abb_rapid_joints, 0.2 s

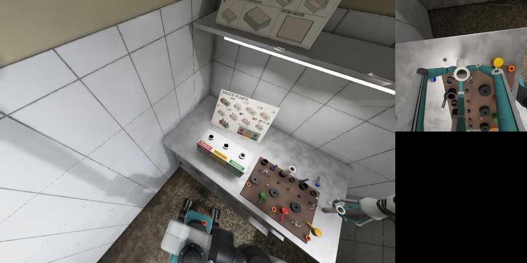R joints 91 94 -69 73 -95 105 34, 388 -692 113, 0 0 -100, -56 83 0, 25, tips 0 -18 199, 18 9 199, -16 9 199. Torso joints 269. Base. Camera 135 9 930, 51 17 -84, 31 -95 -1
MoveAbsJ [91.4,94.2,-69.1,73.0,-95.1,105.2,34.3], vmax, fine, tool0;
g_MoveTo 24.9;
Set_thumb [0.0,-18.2,198.5];
Set_index [17.6,9.5,199.0];
Set_middle [-16.0,9.1,199.2];
Set_torso [269.2];
Set_base [0.0,0.0,0.0];

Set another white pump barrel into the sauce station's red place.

MoveAbsJ [91.5,94.1,-69.0,73.0,-95.2,105.4,34.3], vmax, fine, tool0;
g_MoveTo 10.0;
Set_thumb [0.0,-12.0,196.7];
Set_index [6.8,3.9,195.3];
Set_middle [-6.0,4.0,196.3];
Set_base [0.0,0.1,0.0];
